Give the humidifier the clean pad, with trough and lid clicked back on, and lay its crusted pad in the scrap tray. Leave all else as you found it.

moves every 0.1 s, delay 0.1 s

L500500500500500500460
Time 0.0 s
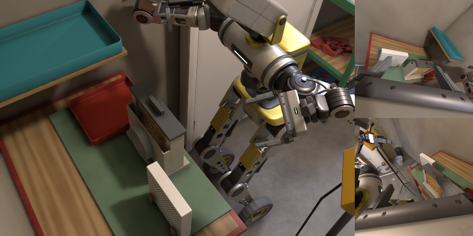C551 R511684489513549414401502487110e469716559 L550691399407538499485464592110e661708409

R502500499499498498500 L507497500499500500460
R505501497498495496500 L518492500498499501460
R510502496497491493500 L531486500497498502472
R514503495495488491500 L543481500497498503500
R516503493494486489500 L544481500496498503500
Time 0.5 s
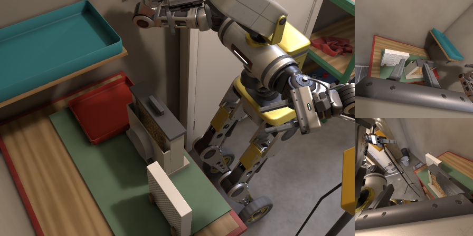C551 R514684488525545414403509477110e469720557 L559687399407536496484466593046e664712414

R516503493494486488500 L535484500497499502500
R516503494494486488500 L521491500498499501500
R516503494494486488500 L509496500
R516502494494485489500
R515502494494485489500
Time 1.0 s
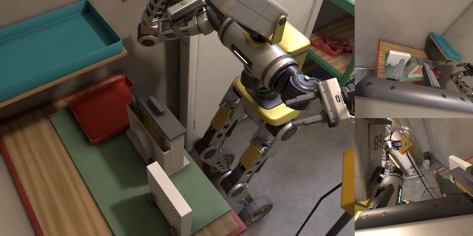C551 R523686484555526421417525451110e472736548 L573681399406533493483470594046e666719422

R515502494494486488500
R515502495495486488500
R515502496495485489500
R514502495494486489500e522529476
R514502496494486488500
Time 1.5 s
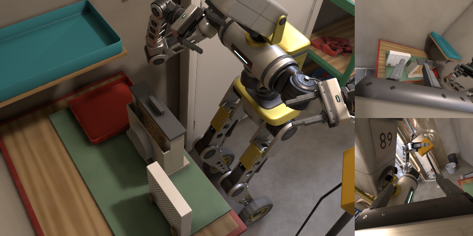C551 R531687481578504437440534428110e479752538 L572681399406533493483470594046e666718421

R514502496494486488500
R513502496494486489500
R513502496494485489500
R513502496495485488500
R512502496495486488500
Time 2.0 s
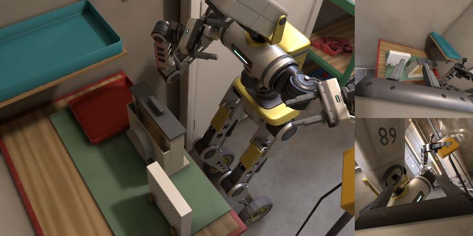C551 R538688479590480461470535411110e494765526 L572681399406533493483470594046e666718421

R510502497495488490500
R508502498496491493500
R505501499498494496500
hold
hold
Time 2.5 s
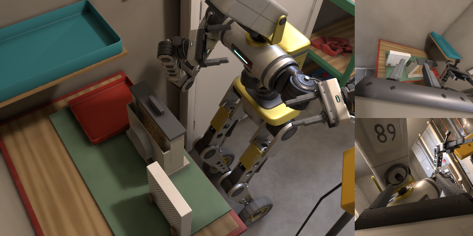C551 R542689478591465479491532406110e506772519 L572681399406533493483470594046e666718421

hold
B495500500
B483500499
L501500501 B467500498
B454500497
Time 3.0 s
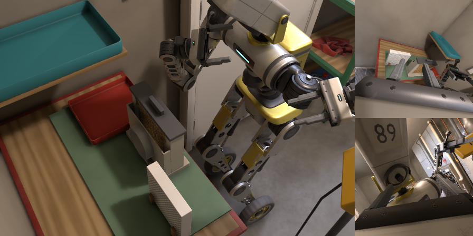C551 R545689480591465479490532406110e508772521 L575681401406533493483470594046e669718423

B447500496
B449500496
B458500497
B473500499
B490500498
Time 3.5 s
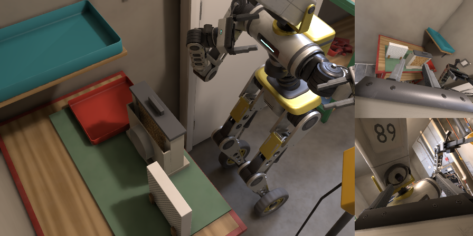C551 R568689493591465478489532406110e531772534 L597681414406533494484470594046e690718434

B500500492
B503500479
B502500464
B500500451
L499500500 B499500441
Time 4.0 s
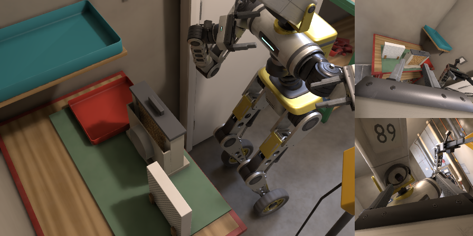C551 R567689496589465471482532407110e534772540 L590681415406533502491470595046e687718430

R500500501 L499500500500501500500 B500500433
B500500428
L499500500 B500500425
B500500426
B500500430
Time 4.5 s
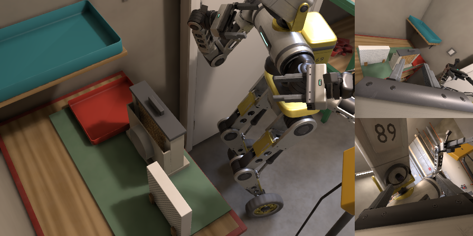C551 R563689507578465449458532415110e542772557 L564681423409533527517470594046e663718412

B500500438
B500500447
B500500459
B500500472
R500500499 L501500499 B500500486
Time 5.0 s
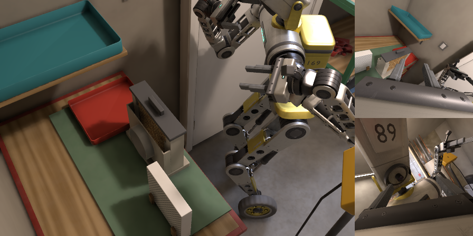C551 R563689516566465433442532425110e554772571 L546681433417533545536470588046e637718402

L502500499500499500500
hold
L500500500
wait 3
R500501500 L500501500
R500506500e500506500 L500506500e500506500
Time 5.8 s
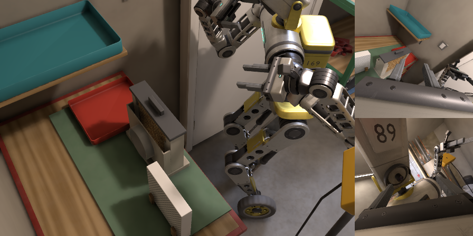C551 R563689516566465433441532426110e554772571 L546681434417533545536470588046e637718402

R500515500e500515500 L500514500e500515500
R500522500e501521500 L500522500e500522500
R500526500e504524501 L500526500e502525502
R500525500e504523501 L500525500e502524502
R500521500e501521500 L500521500e501521501
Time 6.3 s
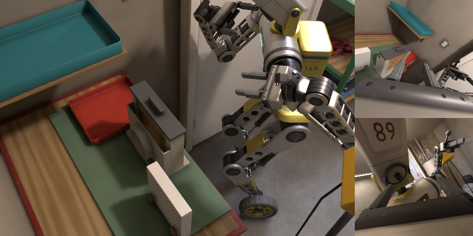C551 R563698516566465433441532426110e556780571 L545690434417533545536470588046e637727403

R500519500e499519500 L500520500e500519500
R500517500e497518500 L500517500e499518499
R500511500e494514499 L500511500e497513497
hold
L500500500
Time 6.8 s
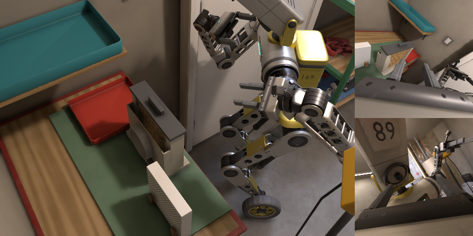C551 R563707516566465433441532426110e555790571 L545699434417533545536470588046e637737402

hold
hold
hold
L494507499499503502500
L486516498499506504500
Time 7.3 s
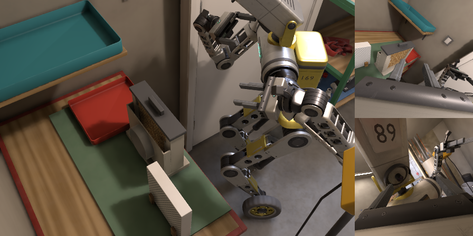C551 R563707516566465433441532426110e554790571 L545699434417533545536470588046e637737402

L477526496499510507500
L471533495498514509500
L467535496497515509500
L466533497496514508500
L465527500494513506500
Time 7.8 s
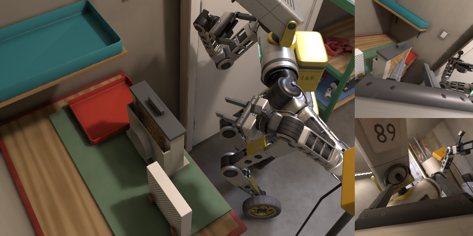C551 R563707516566465433441532426110e554790571 L533713432424524560556478580046e630746399

L463521504493513503500
L460513508491511500500
L459507511489510498500
L457500515487509496500
L455495517486508495500
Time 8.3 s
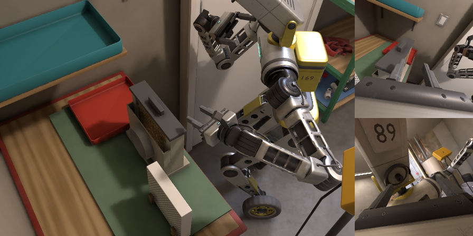C551 R563707516566465433441532426110e554790571 L512723434438531573574491567046e610739389

L455492518485508494500
L457492518485508494500
L465493515488506495500
L475495510492504497500
L488496505
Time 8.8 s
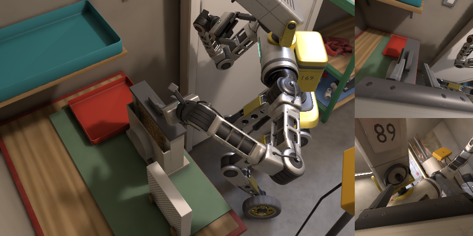C551 R562707516566465433441532426110e554790571 L490720443454555570583499556046e576724387

L496498502499500500500
hold
hold
hold
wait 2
L498505503
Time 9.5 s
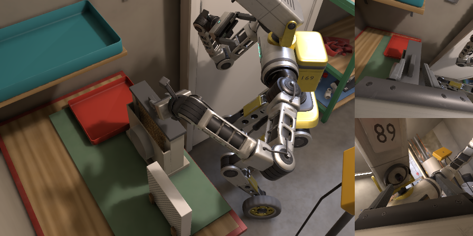C551 R563707516566465433441532426110e554790571 L487719445456558569584500555046e571722388

L495511507
L493517511
L492520512
L493521510
L495519508e501501500
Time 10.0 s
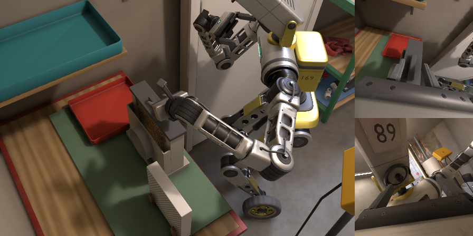C551 R563707516566465433441532426110e554790571 L484725449456558568584500555046e570723389

L497514505e501499500
L498508502
L499504501
L500502500
hold
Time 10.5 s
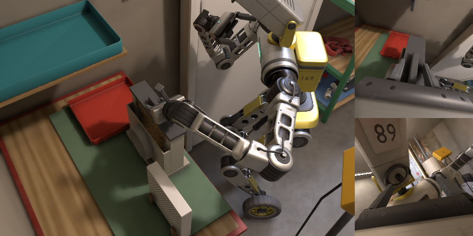C551 R563707516566465433441532426110e554790571 L482731451455558569584500555046e570723389

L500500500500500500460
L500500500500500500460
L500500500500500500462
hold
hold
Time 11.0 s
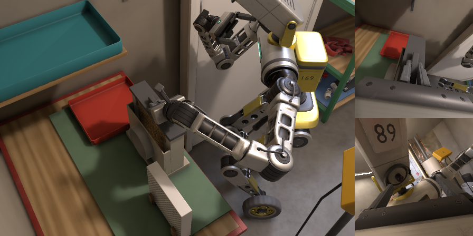C551 R563707516566465433441532426110e554790571 L482732451455558569584500555015e570724389

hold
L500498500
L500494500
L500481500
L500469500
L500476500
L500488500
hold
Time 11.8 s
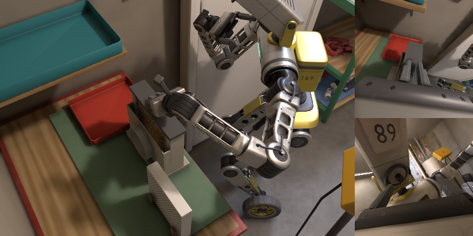C551 R563707516566465433441532426110e554790571 L482722451455558568584500555016e568721390

hold
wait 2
L500500500
L500500500500500500540
L500500500500500500540
L500500500500500500528
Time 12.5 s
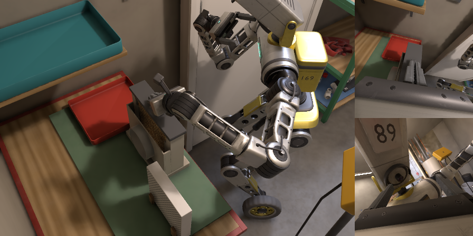C551 R563707516566465433441532426110e554790571 L482722451455558569584500555018e567721390

hold
L500501500
L500506500
L500512500
L500518500
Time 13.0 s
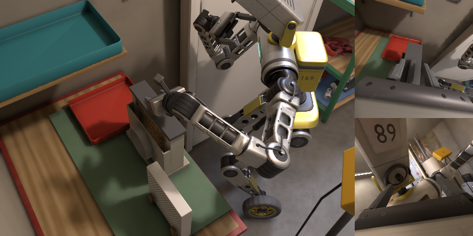C551 R563707516566465433441532426110e554790571 L482723451455558569584500555046e568721390

L499520500501500501500
L500516500
L500510500
hold
hold
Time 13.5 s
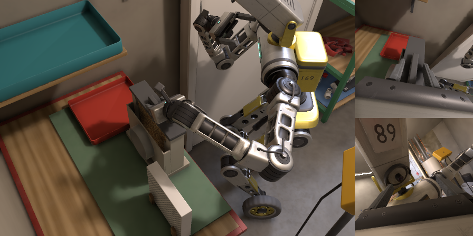C551 R563707516566465433441532426110e554790571 L482731451455557569584500555046e570724389

L500500500500500500460
L500500500500500500460
L500500500500500500474
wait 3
L500498500
L500494500
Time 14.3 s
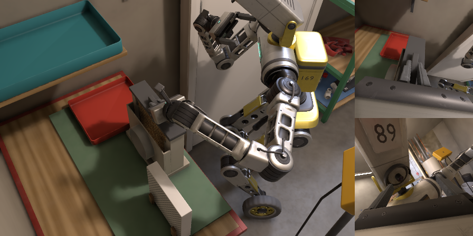C551 R563707516566465433441532426110e554790571 L482731451455557569584500554015e570724389

L500482500
L500473500
L500476500
L500487500
L500495500500500500500
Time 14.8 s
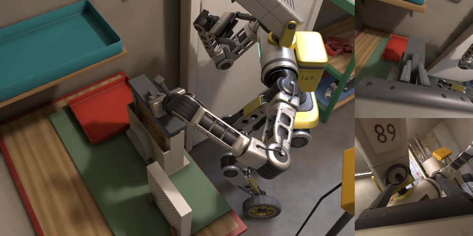C551 R563707516566465433441532426110e554790571 L482722451455557569584500554015e568722390

hold
hold
L505500491
L510500480
L517499466
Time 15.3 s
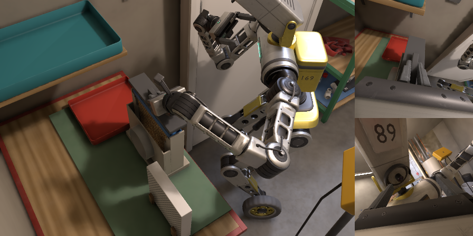C551 R562707516566465433441532426110e554790571 L483721449455557569584500554015e570722389

L522500456
L524500452501500499500
L524500452
L523499452
L524500452500499500500
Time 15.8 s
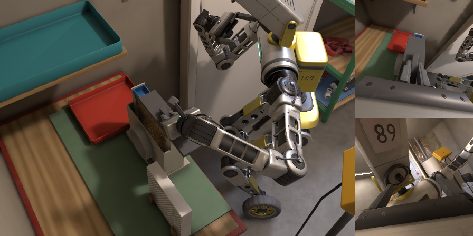C551 R563707516566465433441532426110e554790571 L494721428455556569584499555015e581726386

L524500452
L524500453
L522502455500500499500
L521505457
L518513464
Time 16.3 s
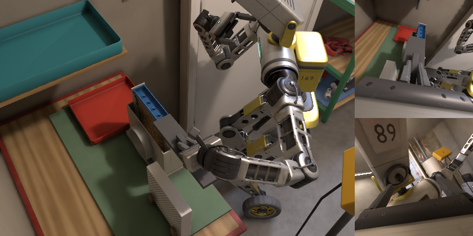C551 R563707516566465433441532426110e554790571 L507721402455556569583499555015e589729386

Re500500500 L515522473e509508500
L511533482
L508541490
L506548496
L505551499500501501500
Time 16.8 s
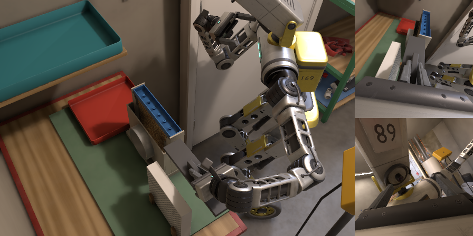C551 R563707516566465433441532426110e554790571 L515738389455556569583498555015e598733386

L504553501
L504553501e513509503
L504553501499500500500
L503552501
L502552501
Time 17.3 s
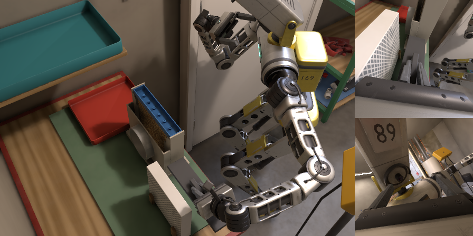C551 R563707516566465433441532426110e554790571 L516764389455556570584500555015e604736387

L501548500
L500539500
L500529500
L500518501
L500510500e498504500
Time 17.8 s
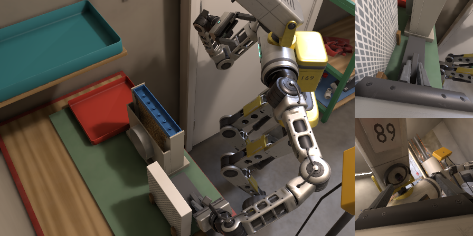C551 R563707516566465433441532426110e554790571 L517787390455556570584500554015e601736387

hold
L500502499500500500500
hold
hold
L500500500
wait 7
L500500500500500500531
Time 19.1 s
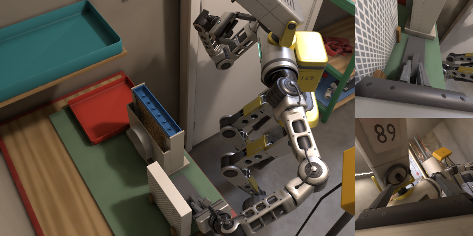C551 R563707516566465433441532426110e554790571 L517789390455556569584500554015e601737387

hold
hold
hold
hold
L501495499
L502488498
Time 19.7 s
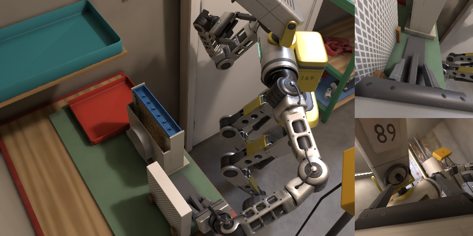C551 R563707516566465433441532426110e554790571 L517789390455556569584500554046e601737387

L500476500
L497464504500500500514
L494457511500501499500
L489456518
L485456523501501499500
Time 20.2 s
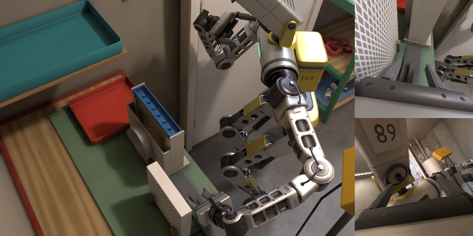C551 R563707516566465433441532426110e554790571 L516774391456557569584500554060e604736387

L484456526501501499500e490497498
L483456527501502498500e485498498
L483455527
L483456527501501499500
L483457527501501499500
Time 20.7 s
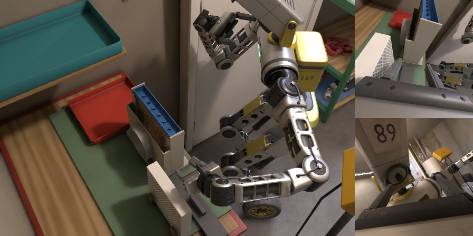C551 R563707516566465433441532426110e554790571 L507750405459557571585497552060e598734386

L482460529501501499500
L481464532
L480471536
L480478540499499501500
L479486544499498502500
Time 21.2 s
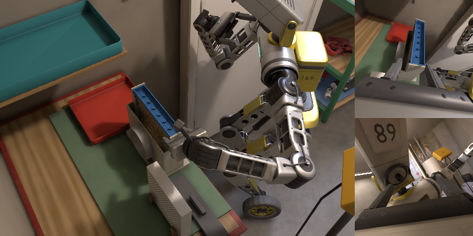C551 R563707516566465433441532426110e554790571 L498730421460557572586495551060e585728386

L478491547499498503500
L480495542499498502500
L485497532499498502500
L492498518
L497499507
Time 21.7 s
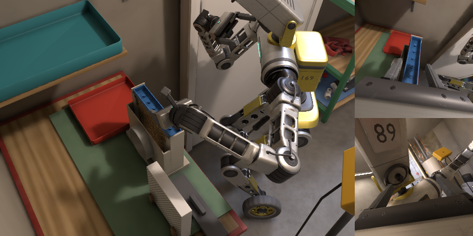C551 R563707516566465433441532426110e554790571 L487725443456558569584499554060e574724388

hold
hold
hold
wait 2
L497505503
L495510506
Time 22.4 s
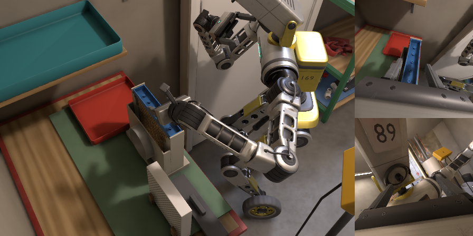C551 R563707516566465433441532426110e554790571 L486725445455557569584500554060e573724388

L493517510
L492521511
L493521509
L495518507
L498514504
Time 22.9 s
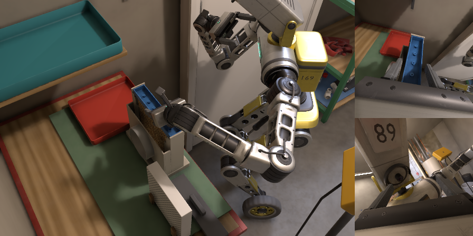C551 R563707516566465433441532426110e554790571 L483735450456557569584500554060e572724388

L499509502
L499505501
hold
hold
L500499500500500500476
